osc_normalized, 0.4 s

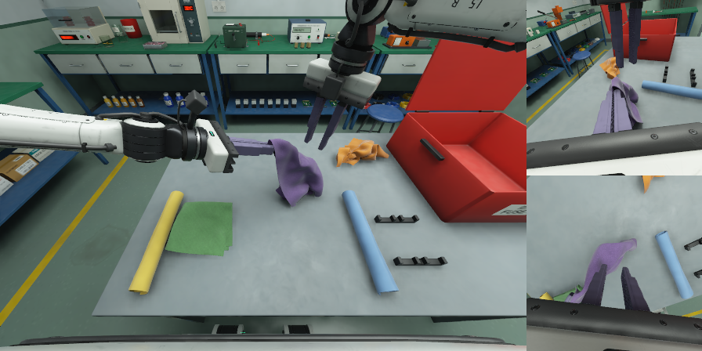R 516 -136 1023, 0 10 -99, -61 -79 -8, 29. L 498 -13 1013, 42 -80 -42, -88 -47 0, 2. Base. Head 0 48. Camera 149 0 1299, 67 0 -74, 0 -100 0

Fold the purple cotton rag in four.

[-0.003, -0.096, 0.049, 0.046, -0.027, 0.265, 0.54, 0.003, 0.021, 0.137, 0.021, 0.016, -0.010, 0.99, 0.000, 0.000, 0.000, 0.000, 0.000]
